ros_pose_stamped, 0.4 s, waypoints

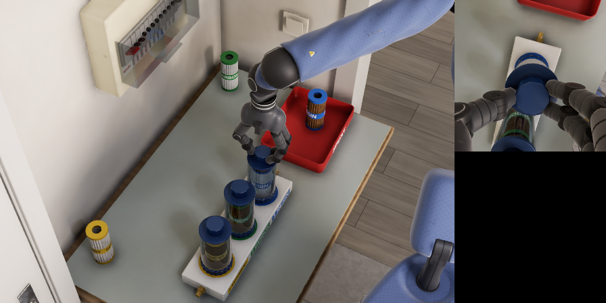R 631 -33 1082, 1 0 -100, -77 -63 -1, 32, tips 0 -27 176, 15 28 178, -15 26 178. Camera -287 648 2472, 54 -34 -77, -55 -84 -1
pose: {position: {x: 0.6313, y: -0.0335, z: 1.0819}, orientation: {x: -0.904, y: 0.428, z: -0.006, w: 0.001}}
gripper: {position: 0.0322}
thumb: {thumb_x: 0.0000, thumb_y: -0.0274, thumb_z: 0.1762}
index: {index_x: 0.0152, index_y: 0.0283, index_z: 0.1777}
middle: {middle_x: -0.0152, middle_y: 0.0263, middle_z: 0.1776}

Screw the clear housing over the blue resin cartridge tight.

pose: {position: {x: 0.6328, y: -0.0350, z: 1.0813}, orientation: {x: -0.669, y: 0.743, z: -0.005, w: 0.005}}
gripper: {position: 0.0174}
thumb: {thumb_x: 0.0000, thumb_y: -0.0011, thumb_z: 0.1651}
index: {index_x: 0.0152, index_y: 0.0073, index_z: 0.1705}
middle: {middle_x: -0.0152, middle_y: 0.0072, middle_z: 0.1716}
